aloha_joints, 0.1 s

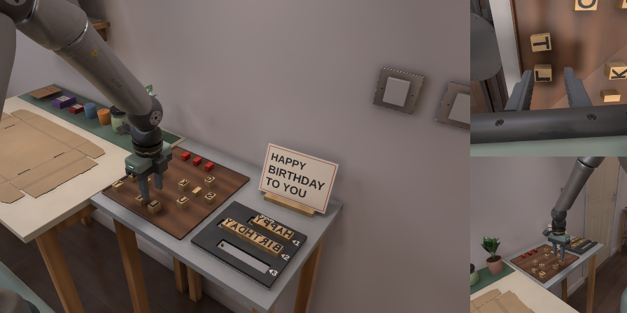R joints -21 29 -12 118 16 34 84, 479 95 63, 0 6 -100, 100 5 1, 38. Torso joints 496. Base. Camera 15 -483 645, 68 48 -56, 58 -81 2
[-0.360, 0.502, -0.209, 2.054, 0.285, 0.600, 1.460, 0.34, 0.496, 0.000, 0.000, 0.000]

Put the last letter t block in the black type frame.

[-0.474, 0.523, -0.238, 2.049, 0.242, 0.588, 1.567, 0.34, 0.496, 0.000, 0.000, 0.000]
